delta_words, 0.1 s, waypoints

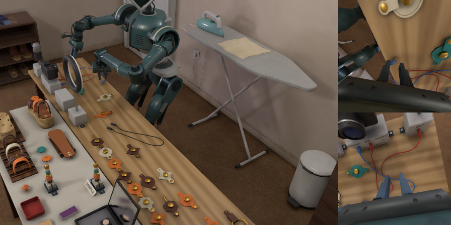R -561 1080 2039, -25 95 -16, -55 -1 83, 25. L -356 1140 1912, -6 94 34, -99 0 -16, 24. Base. Camera 1211, 3 59 81, 100 -5 0

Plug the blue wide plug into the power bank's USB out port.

R near 1 tipaway 0 L left 5 down 23 away 19 tipnear 1 cw 1 B500501500
